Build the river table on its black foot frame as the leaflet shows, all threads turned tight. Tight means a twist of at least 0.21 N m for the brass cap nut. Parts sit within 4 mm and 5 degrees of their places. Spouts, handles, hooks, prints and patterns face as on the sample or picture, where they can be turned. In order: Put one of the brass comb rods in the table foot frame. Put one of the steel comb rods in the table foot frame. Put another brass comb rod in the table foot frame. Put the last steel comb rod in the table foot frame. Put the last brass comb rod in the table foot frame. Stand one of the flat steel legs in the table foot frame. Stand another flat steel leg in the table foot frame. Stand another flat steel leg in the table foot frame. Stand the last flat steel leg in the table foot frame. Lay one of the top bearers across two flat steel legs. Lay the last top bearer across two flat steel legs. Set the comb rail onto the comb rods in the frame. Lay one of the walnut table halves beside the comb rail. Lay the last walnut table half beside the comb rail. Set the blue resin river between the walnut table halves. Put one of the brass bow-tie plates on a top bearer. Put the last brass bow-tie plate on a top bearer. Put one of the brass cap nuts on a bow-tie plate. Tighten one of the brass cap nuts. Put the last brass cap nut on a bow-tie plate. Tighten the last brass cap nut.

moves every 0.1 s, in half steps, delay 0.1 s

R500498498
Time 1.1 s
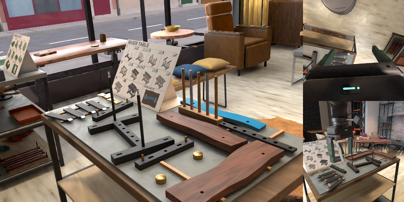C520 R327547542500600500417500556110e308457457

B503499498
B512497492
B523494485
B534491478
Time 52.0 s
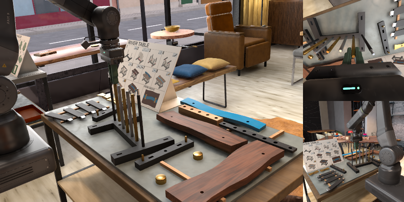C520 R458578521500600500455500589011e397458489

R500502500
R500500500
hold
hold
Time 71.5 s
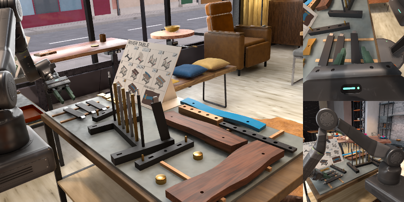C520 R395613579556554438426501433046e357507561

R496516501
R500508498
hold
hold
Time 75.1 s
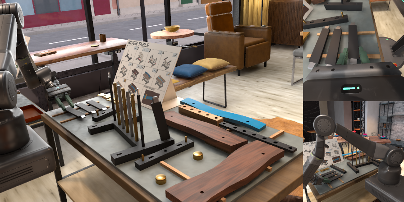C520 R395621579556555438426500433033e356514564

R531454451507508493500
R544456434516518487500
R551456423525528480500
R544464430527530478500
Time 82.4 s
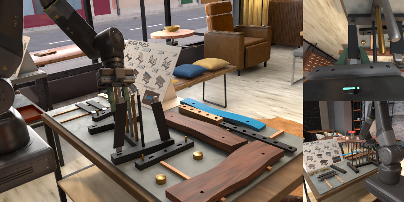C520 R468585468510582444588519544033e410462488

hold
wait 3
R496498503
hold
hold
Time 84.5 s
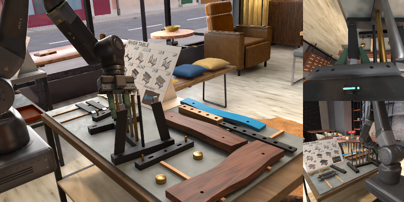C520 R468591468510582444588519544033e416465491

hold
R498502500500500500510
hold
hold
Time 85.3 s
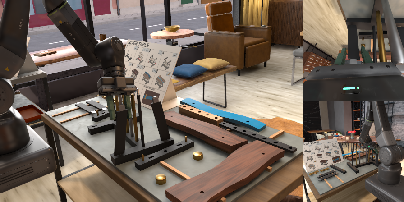C520 R468592468510582444588520544043e416465491

hold
R495484509
R495468519500500500497
R492452528
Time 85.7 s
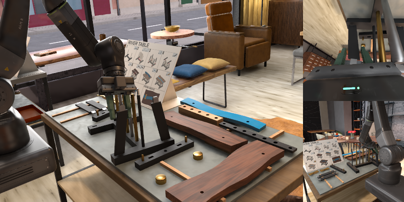C520 R467590470510582444588520544043e413464491

R490444528500498500500
R486452527500496502500
R478470526499494504500
R463490536497488507500
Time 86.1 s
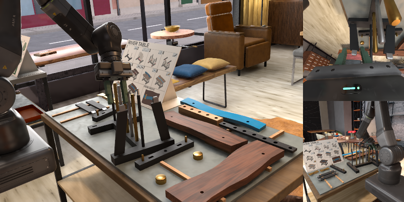C520 R466580475511582444587520546040e405461489

R447504549496480511500
R435516561491466518500
R428522568488452524500
R424524571485442531500
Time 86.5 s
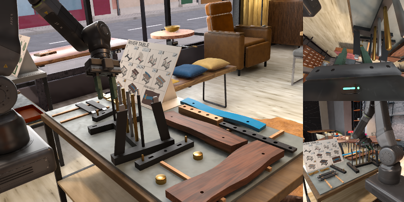C520 R455580485513581443576529558040e399460493

R424524571481436535500
R426526572480434540500
R429526574478432540500
R431526576476434540500
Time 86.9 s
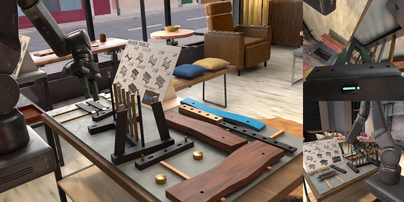C520 R437586504522576439525556579040e391463508

R434526579474436541500
R440526584472436541500
R445526588470436543500
R450526591468438543500
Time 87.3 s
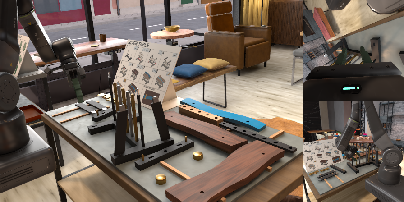C520 R423592522531571437468570564040e382470524

R456526594466440542500
R462526595466440542500
R467524596464442542500
R473524597462442542500
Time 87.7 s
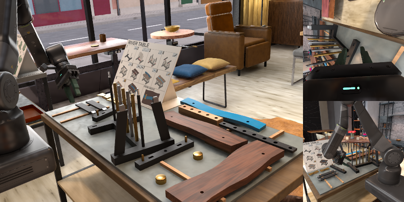C520 R415597540538566435430566526040e376478537

R477524599462444542500
R481524600460446543500
R484524602460448543500
R484524602462454538500
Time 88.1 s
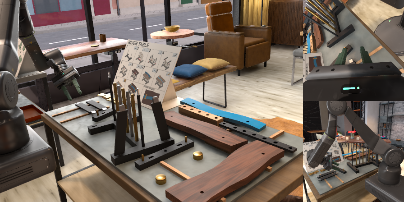C520 R409602563545560434411539475040e370491551

R483524598466460532500
R486530591475470524500
R486534581484480517500
R491536558491488509500
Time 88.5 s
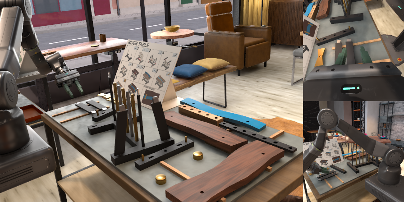C520 R405609588551555434419505442040e365513565

R495536533497494505500
R498528512
R498516502
R500506498
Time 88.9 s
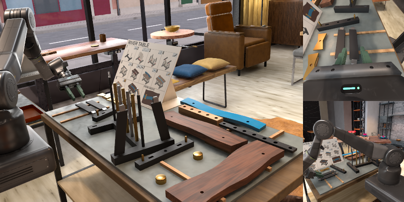C520 R404616595552554434421500438040e365520568

R500502498500500500500
hold
hold
hold
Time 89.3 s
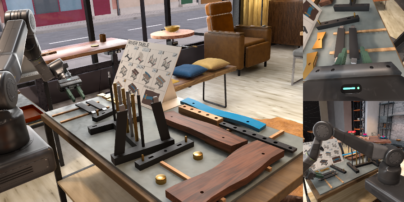C520 R404617595552554434421500438040e364521569

hold
R501496496
R501496494
hold
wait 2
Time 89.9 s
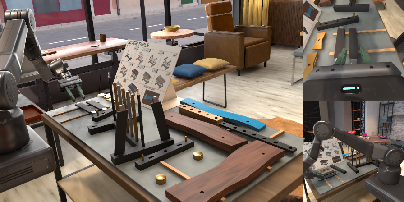C520 R404617594552554434421500438040e365520568

R500514498
R502528498
R502528498
R499520496
hold
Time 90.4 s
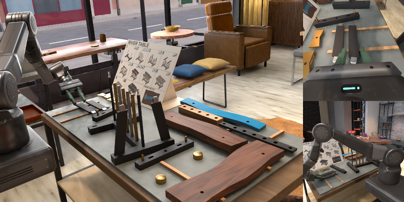C520 R404622594552554434421500439040e364524570

R500502498
R500498498500500500460
hold
R500498498
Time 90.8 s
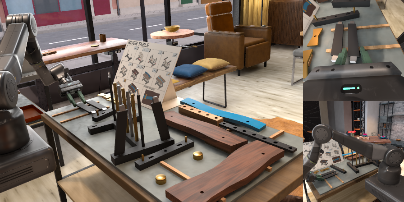C520 R404623594552554434421500439038e364525570

hold
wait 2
R502482498
R506466497502500500500
R521448491504500501500
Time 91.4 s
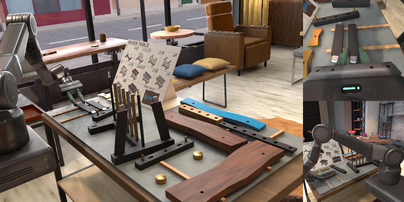C520 R404622594551555434421500438033e365524570

R540440484506500501500
R561442478515498504500
R577450476526498508500
R585456474534498513500
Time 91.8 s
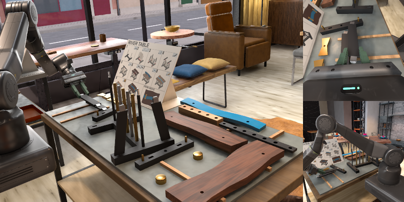C520 R415610591550563441422504438033e374505561

R585460476541496516500
R583460475543496517500
R580458469543498517500
R577456464544500519500
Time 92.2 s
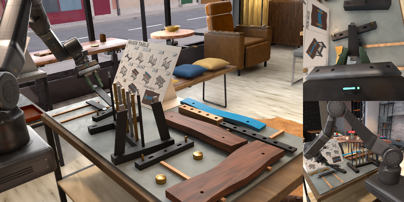C520 R434601586541584466422513439033e387485543

R572454458544498519500
R565454449542498520500
R558452442542500522500
R553452437542500522500
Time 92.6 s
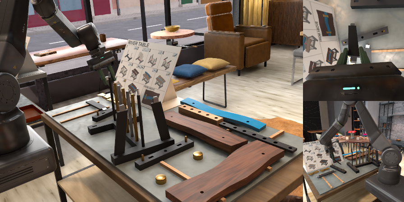C520 R449592576526596497420520443033e396470521

R546452430540500522500
R539452423538500524500
R532452422538498524500
R528452421538498524500
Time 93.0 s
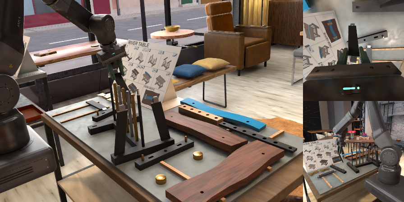C520 R459582560508596528416522451033e401462500

R524454421536498523500
R523468426529498518500
R522486432520498513500
R516510449511498508500
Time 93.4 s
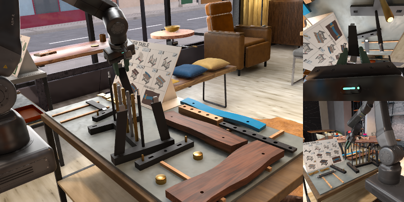C520 R465575544494585552413520455033e405461488

R511530466505500505500
R503536483502500502500
R501528494
R497516496
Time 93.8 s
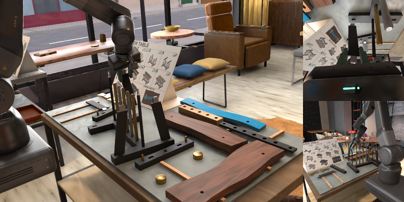C520 R467581537491583555413520456033e412463488

R496508499
R498502498
R498498498502500502500
hold
